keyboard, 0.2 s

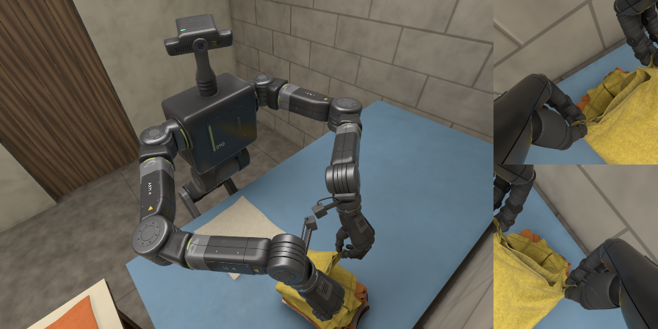R 111 690 251, -10 97 21, 88 18 -44, 0, tips 14 39 126, 20 53 126, 4 51 126, -13 47 122, -27 49 109. L 197 693 360, -22 97 5, -62 -18 76, 0, tips 15 -37 125, 19 -52 126, 4 -53 125, -13 -47 122, -28 -49 109. Base. Camera 1712, -6 69 72, 100 9 0

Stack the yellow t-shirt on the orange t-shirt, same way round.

R> d11 f11 s8 j1 L> d11 f11 s8 i1 x1
